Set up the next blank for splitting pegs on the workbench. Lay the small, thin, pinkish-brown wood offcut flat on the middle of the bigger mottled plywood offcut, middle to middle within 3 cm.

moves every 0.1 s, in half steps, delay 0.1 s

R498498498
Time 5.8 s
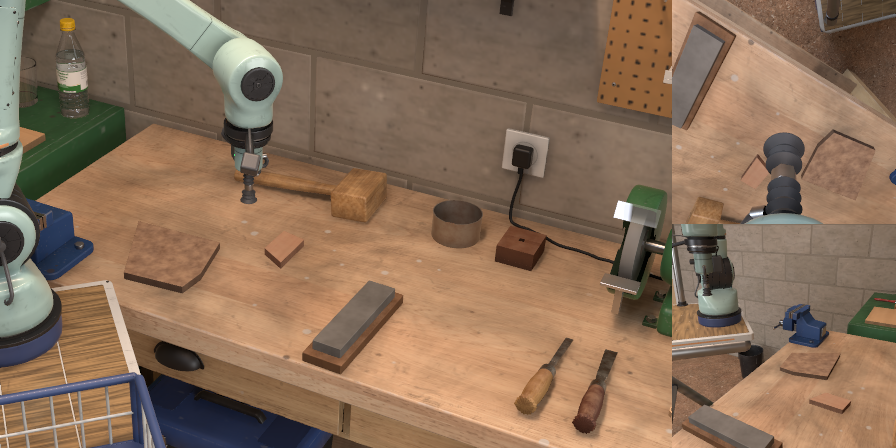C530 R473703611500600500406500467040e396601596

R500500508
R503504524
R506512546
R508520568
R509526580
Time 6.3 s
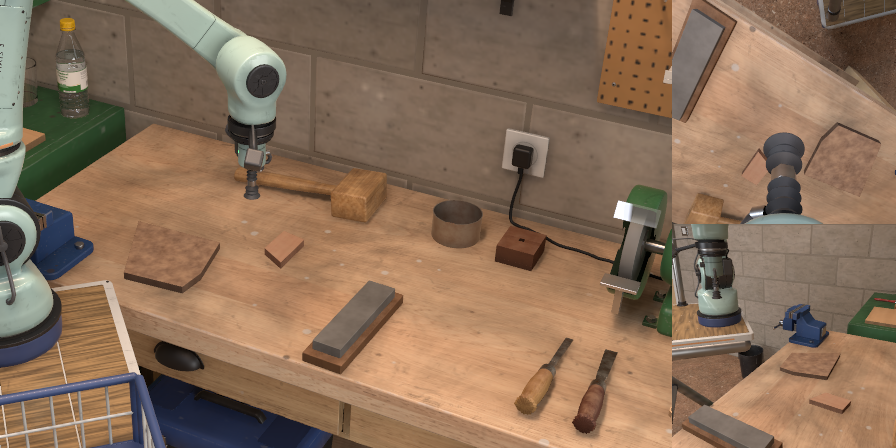C530 R474706621500600499406500467040e401602600

R511532586
R511536586
R511538586
R511540584
R509544582
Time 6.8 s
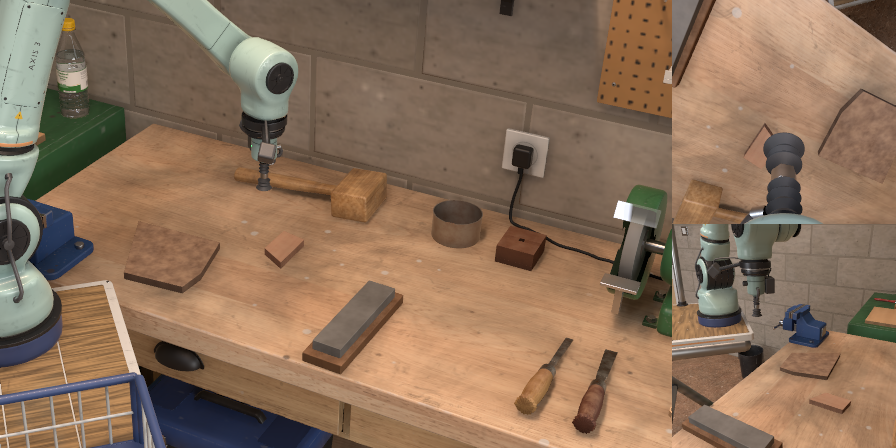C530 R477715644500600499406499467040e410605610

R509548580
R509550578
R509552578
R509556574
R510560570
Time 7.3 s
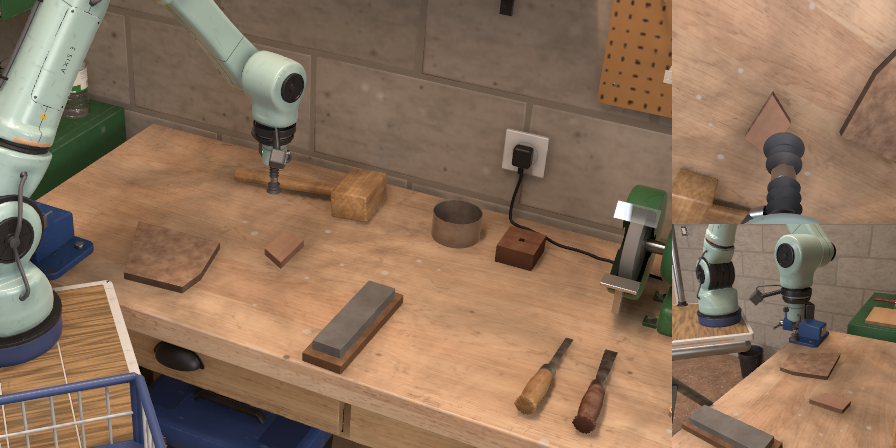C530 R480732669500600499406499467040e424617630

R508562568
R508566564
R508570558
R504568546
R503562534
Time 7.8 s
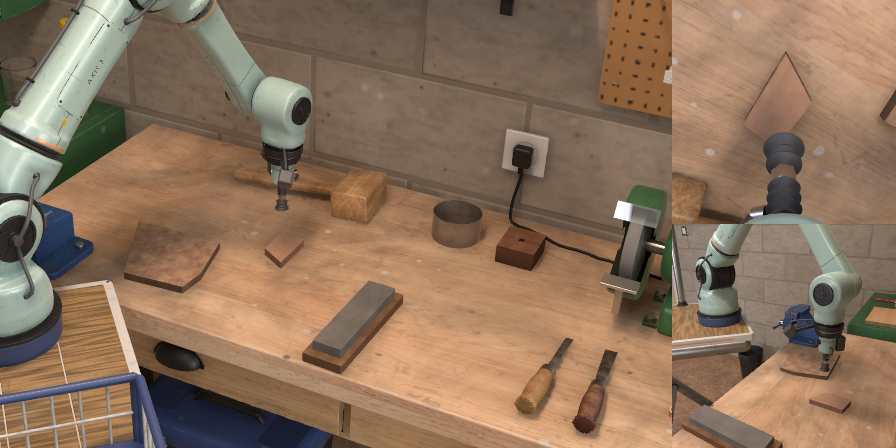C530 R482749685500600499406499467040e431629644

R501550520
R500534512
R500516504
hold
hold
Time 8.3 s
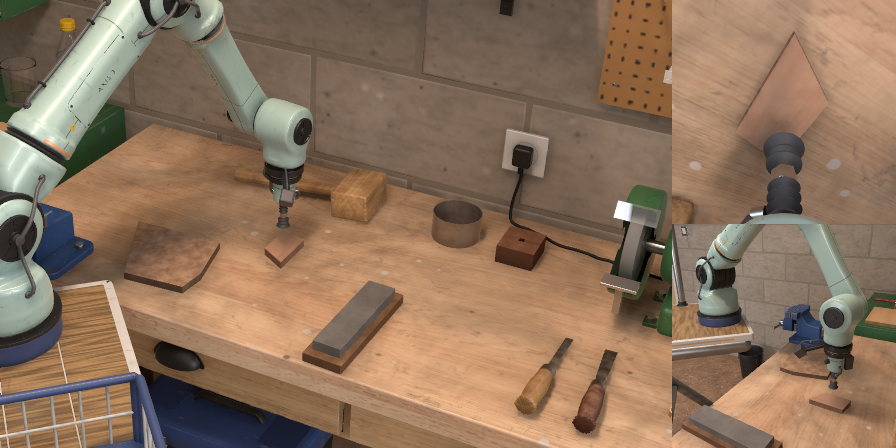C530 R483760690500600499406500467040e435638652

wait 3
R498496496
R498494496
hold
hold
R498500498
